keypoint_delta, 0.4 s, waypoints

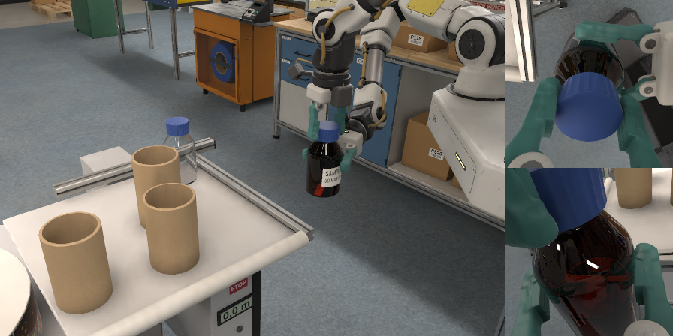R 147 421 828, -59 14 -79, -80 0 60, 69. L 142 356 824, 0 100 0, 88 0 48, 45. Camera 1516, 0 47 88, 100 0 0

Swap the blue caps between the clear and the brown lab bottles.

R500500500490498508512499491 L500500500497500455503500546
